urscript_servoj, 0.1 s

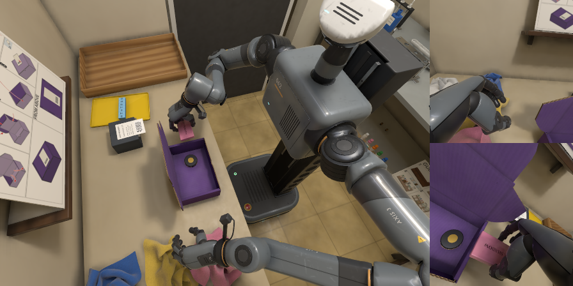R joints 24 47 -35 141 32 -111 70, 439 -152 119, -19 -1 -98, 97 -17 -19, 33, tips 17 13 124, 26 79 125, 6 45 63, -13 42 57. L joints 73 110 -105 131 11 -11 135, 526 258 154, 20 -62 -76, -95 -31 0, 29, tips 17 -24 124, 26 -69 125, 6 -70 125, -15 -69 121. Torso joints 608. Base. Camera 488 345 857, -17 -46 -87, -96 29 4
servoj([0.4171, 0.8227, -0.6184, 2.4586, 0.5585, -1.9376, 1.2289]) # right
rq_move(168) # right
set_thumb([0.017, 0.013, 0.124]) # right
set_index([0.026, 0.079, 0.125]) # right
set_middle([0.006, 0.045, 0.063]) # right
set_ring([-0.013, 0.042, 0.057]) # right
servoj([1.2773, 1.9147, -1.8290, 2.2921, 0.1988, -0.1928, 2.3529]) # left
rq_move(179) # left
set_thumb([0.017, -0.024, 0.124]) # left
set_index([0.026, -0.069, 0.125]) # left
set_middle([0.006, -0.070, 0.125]) # left
set_ring([-0.015, -0.069, 0.121]) # left
set_torso([0.608])
set_base([0.000, 0.000, 0.0000])

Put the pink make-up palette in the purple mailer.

servoj([0.5290, 0.7224, -0.7749, 2.4221, 0.4823, -1.9740, 1.3194]) # right
rq_move(209) # right
set_thumb([0.020, 0.031, 0.122]) # right
set_index([0.026, 0.061, 0.122]) # right
servoj([1.2792, 1.9168, -1.8287, 2.2942, 0.2067, -0.1926, 2.3461]) # left
rq_move(178) # left
set_index([0.026, -0.070, 0.125]) # left
set_base([0.000, 0.000, -0.0002])
